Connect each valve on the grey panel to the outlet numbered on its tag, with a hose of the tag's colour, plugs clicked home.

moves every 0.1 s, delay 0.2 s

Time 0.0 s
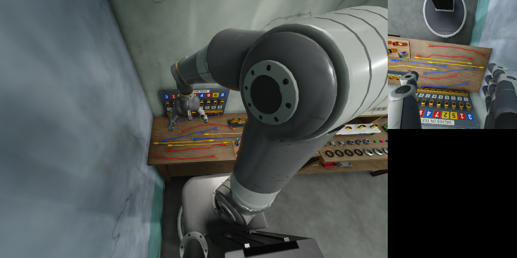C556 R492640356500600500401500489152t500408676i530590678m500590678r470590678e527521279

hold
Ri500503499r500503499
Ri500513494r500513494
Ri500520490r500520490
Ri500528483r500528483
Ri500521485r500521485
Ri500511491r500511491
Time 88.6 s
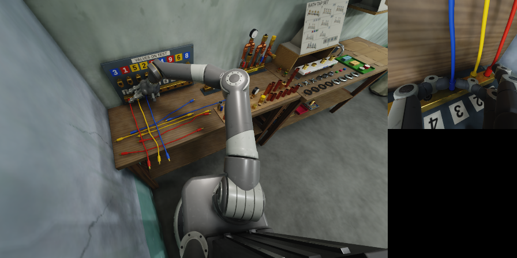C556 R420659420450584520417459463008t500483656i530597675m500514659r470605672e539586358

Rt500496500m500502499
Rt500496501i500502499m500503500r500501499
Rt500497500m500503500
Rt500499500
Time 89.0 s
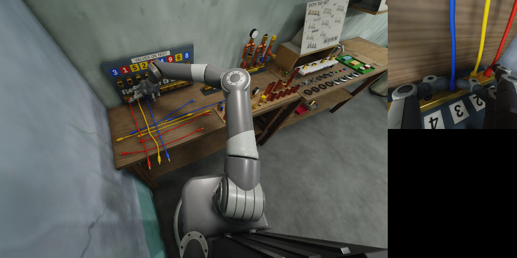C556 R420659420450584520417459463014t500480657i530599675m500517659r470605672e539586358

Rt500499500i500511494r500511493
Rt500499501i500515490m500501501r500510493
R500499499i500517488m500501501r500516488
Rt500499501i500514489r500511492
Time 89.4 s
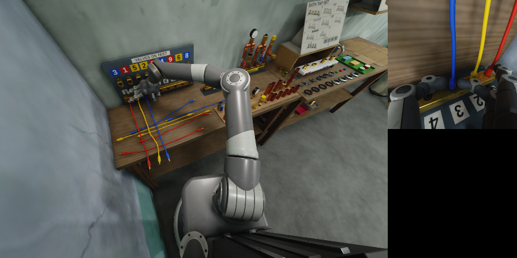C556 R420659420450584520417459463019t500478657i530603673m500520659r470604673e539586358

Ri500510492m500501500
Rt500499500i500506495m500501500
Rr500505496
Rr500505495
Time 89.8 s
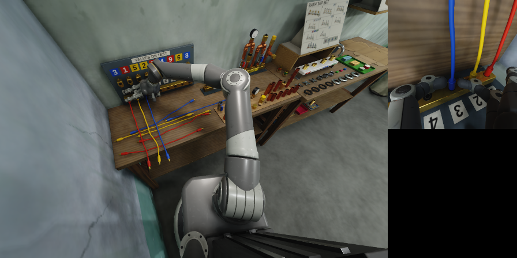C556 R420658420450584520417459463021t500477658i530621660m500521660r470616665e539586358

R500499498t500497500m500503500r500505495
R502498494r500505496
R506496489r500503497
R509492483
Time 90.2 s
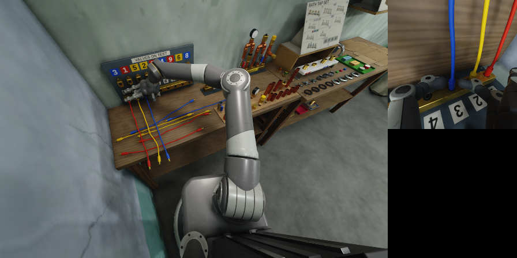C556 R420658419450584520417459463023t500476658i530624657m500522660r470619662e539586357

R512485478501500499500r500505496
R516477475501499497500e518475487
R519474474501496496500e518478487
R520477477501491495500r500505496
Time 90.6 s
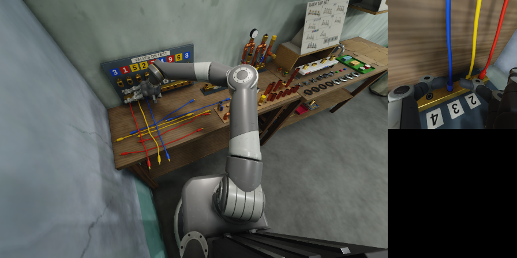C556 R423655412450584521416460463027t500474657i530624657m500524660r470618663e545579354

R519484481501484495500
R518493484501477494500r500502498
R518498486502473494500
R517499487502472495500
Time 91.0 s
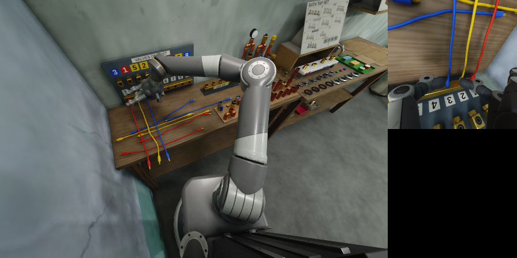C556 R432645402453587517420467450027t500474658i530624657m500524660r470624658e553572350

R517500487502471495500e506509503
R517501487503471495500e504508503
R517500487504472495500e504504501
R518500486504472495500
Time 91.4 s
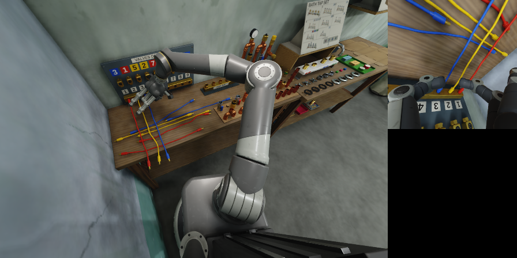C556 R440644395457590502445475420027t500473658i530624657m500524660r470625657e557574350

R518501486504472496500
R518503486504472497500
R518506486505472498500
R518510486505472498500e507504500
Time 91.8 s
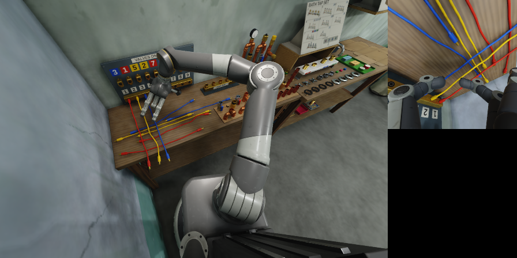C556 R448645389464593491483484403027t500473658i530624657m500524660r470625657e560575349

R515515488505475498500
R512522491504481499500
R509523494502488500500
R504519497501494500500
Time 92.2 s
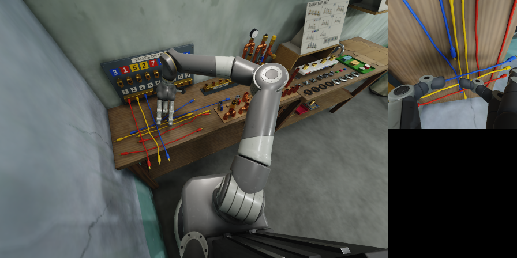C556 R455649383472595486524493403027t500473658i530624657m500524660r470625657e563576349

R501513499
hold
hold
hold
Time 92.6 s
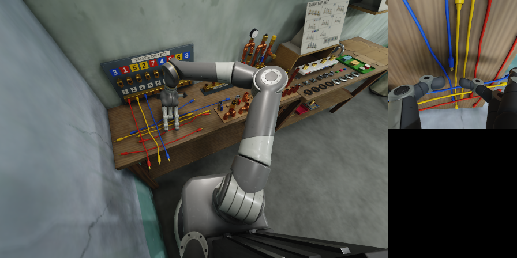C556 R458658381474595485535495406027t500473658i530624657m500524660r470625657e565579350

hold
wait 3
R492505503500499500500t500496500m500504500
R484510506501498499500
R477515508501497499500m500503500e475511512
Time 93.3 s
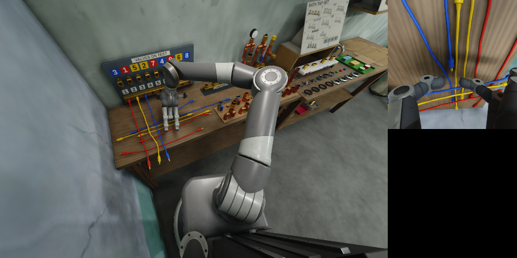C556 R458658381474595485535495406027t500473658i530624657m500524660r470625657e565579350

R475517508502497499500e473513512
R481518506502498499500
R490516503501499500500
R497513501
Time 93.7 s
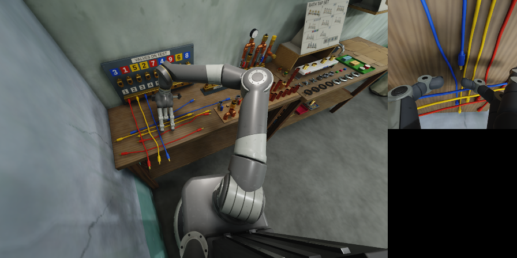C556 R449664384476596485538495408035t500470657i530624657m500528660r470625657e555583354

R501511499
R503507495
R505502492
R507500489
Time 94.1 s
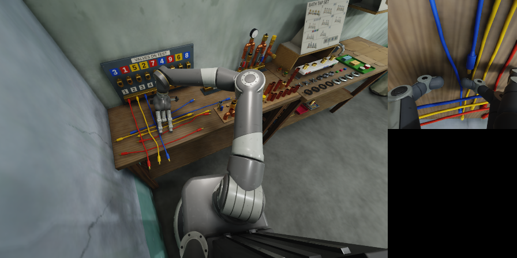C556 R446670385476596485539496408035t500470657i530624657m500528660r470625657e552586356

R508498488
R507490491t500500501
R507483496e508494496
R515480503499501500500
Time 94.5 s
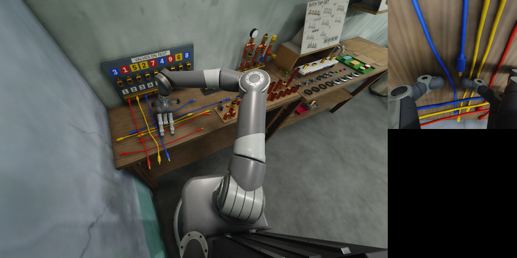C556 R449670381476596486539496408035t500470657i530624657m500528660r470625657e556585355

R525481508498502501500
R526484509498502501500
R521489506498502501500
R511494503
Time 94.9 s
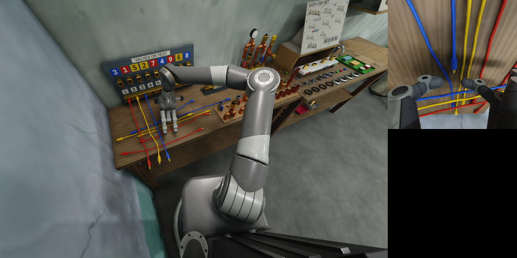C556 R456662381475596485538496407035t500470658i530624657m500528660r470625657e563581351

R504498501
hold
hold
hold
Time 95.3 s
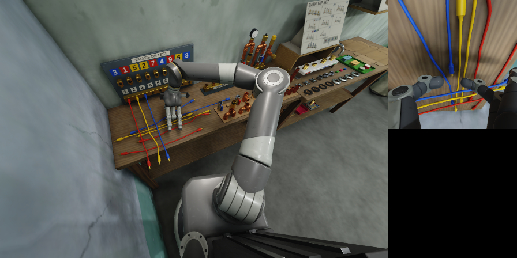C556 R462659383473595484536495407035t500470658i530624657m500528660r470625657e567580349

hold
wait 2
R507506507t500504499m500496500
R514512513i500499501m500495498r500498502
R516517515500501500500t500503500i500500499m500497500r500499500
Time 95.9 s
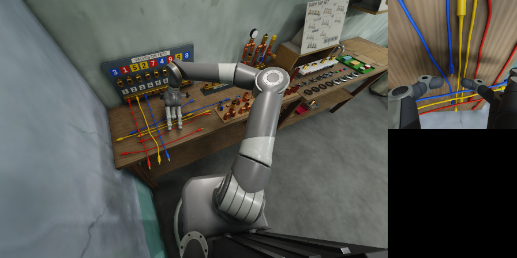C556 R462659383474595484536495407035t500470658i530624657m500528660r470625657e567580349

R513518513t500503498i500499501m500495498r500498502e507513502
R508517508t500507497i500495504m500489496r500495504
R503515502t500500499i500501499m500499500r500501499
R501510495t500499501m500504502r500502498
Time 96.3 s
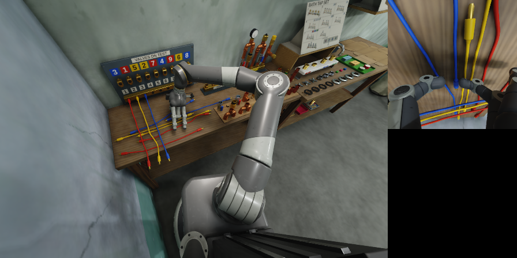C556 R468667389474595484536494407025t500474657i530624658m500522659r470624658e570584350

R499504491
R495501490m500505502
R489501490t500499501m500504503
R486501491m500504503
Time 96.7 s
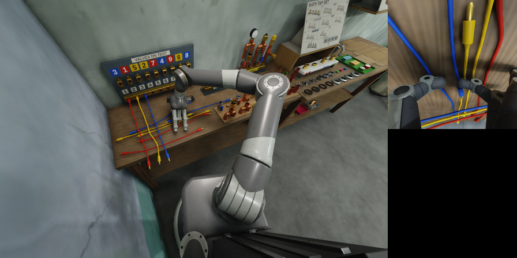C556 R468670387474595485535495407024t500474657i530624657m500522658r470624657e571586350

R485501492
R488503494m500504503
R492505496
R496505497
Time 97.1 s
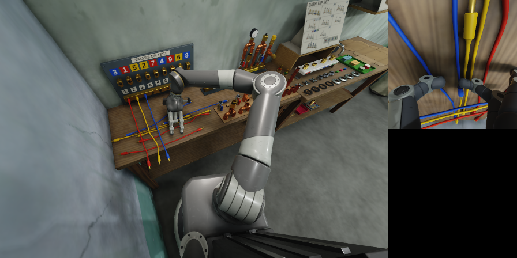C556 R462670384474595485535495407026t500473658i530625657m500523659r470624657e568585351

R497505498
R497505498m500505504
hold
hold
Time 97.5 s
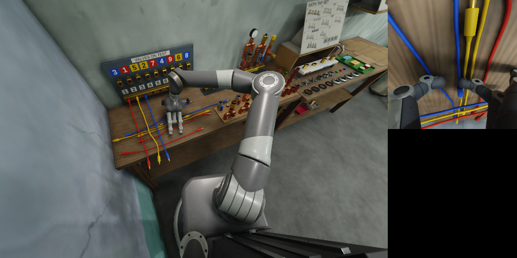C556 R461670383474595485535495407026t500473658i530625657m500523659r470624657e567585352

Rm500506505
hold
hold
R497498499e501503501
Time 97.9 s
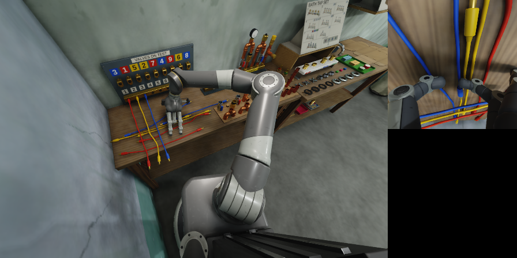C556 R461670383474595485535495407026t500473658i530625657m500523659r470624657e566585351

R497491498t500501501m500507506
R494485492t500501500
R490480486500499500500m500499500
R487482483500498500500m500496497
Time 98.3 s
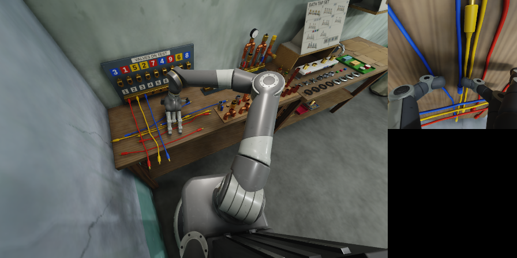C556 R461668382474595485535495407032t500474658i530625657m500529664r470624657e567585351

R487486484500498500500m500495496
R492493490
hold
hold
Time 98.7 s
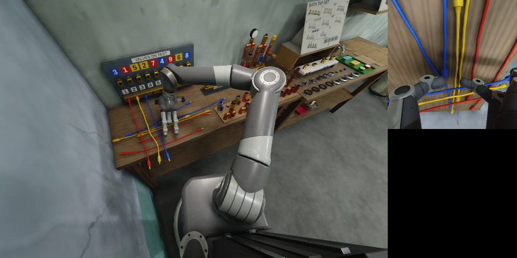C556 R455661376474595484538495407028t500474658i530625657m500525661r470624657e564580350

hold
hold
hold
hold
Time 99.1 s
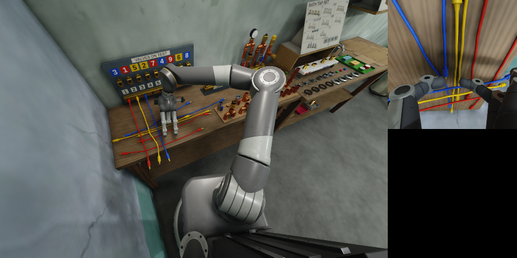C556 R455661375474595484538495407027t500474658i530625657m500524660r470624657e564580350

R497507504t500503500m500495500
R493515508
R493519508t500503500m500495500
R496520505t500504500e496514507
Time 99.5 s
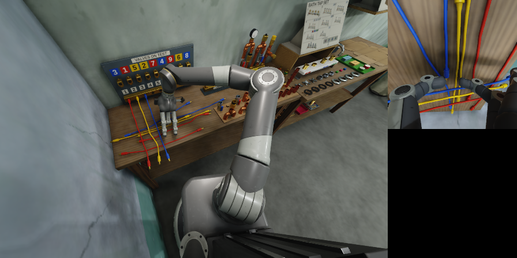C556 R454663377474595484538495408024t500475658i530625657m500522660r470624657e563581351

R498516502t500500499m500498499
R499512500t500504497i500495504m500492496r500495504
R500506499t500500499i500500501m500498499r500500501
Rt500503500i500496503m500495498r500496503
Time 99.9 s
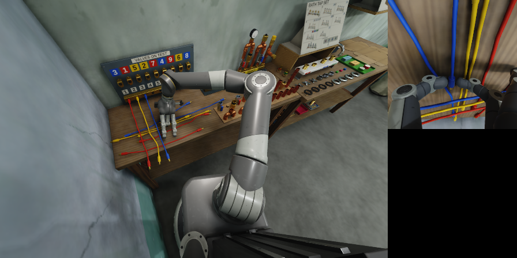C556 R452671378474595484538495407017t500478657i530624657m500518660r470624657e561586354

R501504499t500501502i500502498m500504502r500503498
Ri500501499
Rt500501502i500503498
Rt500501502i500502499
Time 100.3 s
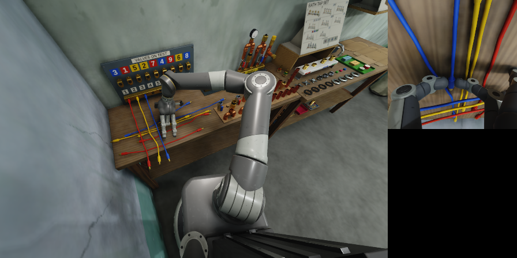C556 R452671379474595485538496407013t500479657i530623658m500516659r470624658e561586354

hold
R501504499t500500501i500499501m500496500
R500504501
R500504502m500495500
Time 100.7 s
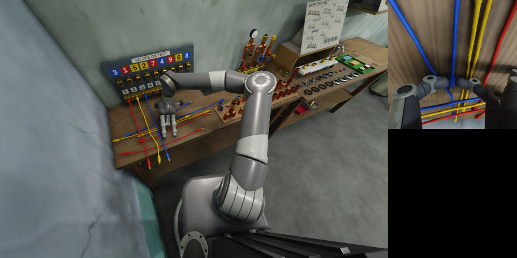C556 R452671379474595485538496407015t500480657i530626656m500518660r470624657e561586354

Rm500495500
R501502501t500502500i500499501m500495498r500499500
R501499501t500507498i500496504m500488493r500496503
R501494501t500512495i500492507m500481488r500493506
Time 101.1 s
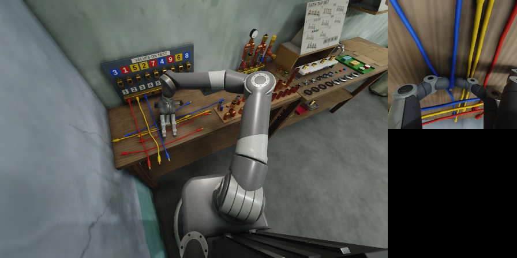C556 R452671379474595485538496408009t500481656i530625657m500514660r470624657e560586354

R501484500499500500500t500512494i500491507m500480488r500493505
R500473501499501501500t500512494i500492507r500494504
R499463504497504504500i500492506r500495503e507493495
R498455507494508508500i500492505r500499501e514499495
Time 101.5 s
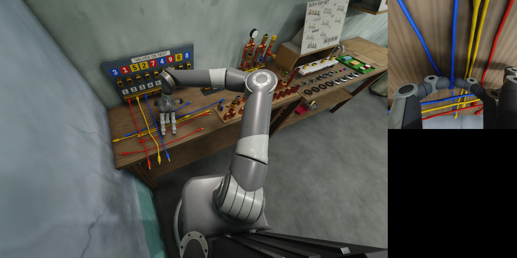C556 R452666379474595484538495407007t500483657i530616664m500513659r470612667e561584353

R499452512492512513500t500512493i500492505e522505494
R498450513491515515500i500494504r500503498e526507493
R499448511493518514500i500493504e526503490
R500448508496519511500e525495486
